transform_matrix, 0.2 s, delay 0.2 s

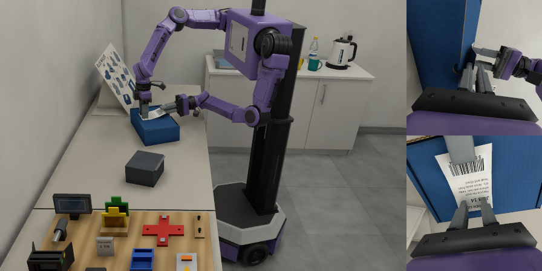R 555 -11 88, 1 0 -100, -13 99 0, 30. L 463 -20 97, 99 12 -12, 12 2 99, 12. Base. Camera 771 1483 793, -28 -83 -47, -95 29 6
right matrix: -0.992 -0.127 0.009 0.555 -0.127 0.992 0.001 -0.011 -0.009 0.000 -1.000 0.088; gripper: 0.030
left matrix: -0.116 0.122 0.986 0.463 0.993 0.015 0.115 -0.020 -0.001 0.992 -0.123 0.097; gripper: 0.012
base: 0.000 0.000 0.000

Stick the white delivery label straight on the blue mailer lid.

right matrix: -0.992 -0.128 -0.002 0.554 -0.128 0.992 0.000 -0.011 0.002 0.000 -1.000 0.081
left matrix: -0.117 0.122 0.986 0.430 0.993 0.019 0.115 -0.025 -0.004 0.992 -0.124 0.097
